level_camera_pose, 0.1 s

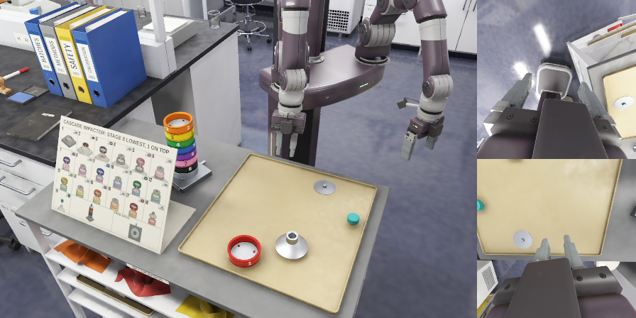R 116 732 957, -7 98 -17, -96 -2 26, 30. L 539 770 990, 0 100 0, -87 0 -49, 94. Base. Camera 877, -2 62 78, 100 4 0
R529683489493598483404498526030 L635693497500600500413500451094 B500500500

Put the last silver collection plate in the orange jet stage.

R542690487497598482401500514030
